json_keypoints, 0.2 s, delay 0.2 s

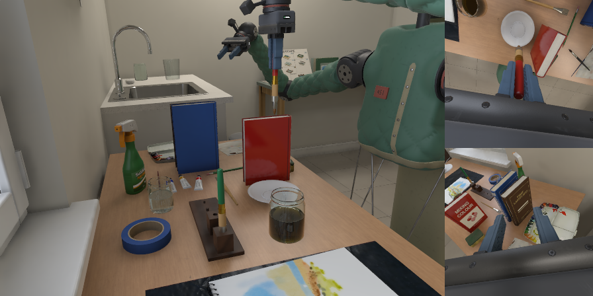R 558 -469 373, 74 52 -43, 58 -82 1, 45. L 641 55 373, 0 0 -100, -10 -100 0, 13. Base. Camera 1076 780 439, -34 -88 -32, -93 38 -4
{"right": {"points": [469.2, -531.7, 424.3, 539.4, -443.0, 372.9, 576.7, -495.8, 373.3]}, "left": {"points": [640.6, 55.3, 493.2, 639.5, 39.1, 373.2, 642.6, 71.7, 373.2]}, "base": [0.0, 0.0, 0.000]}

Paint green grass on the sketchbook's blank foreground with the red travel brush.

{"right": {"points": [469.1, -532.0, 424.1, 539.4, -443.2, 372.8, 576.6, -496.1, 373.1]}, "left": {"points": [628.3, -45.4, 506.3, 629.4, -55.4, 386.4, 628.0, -35.5, 386.3]}}
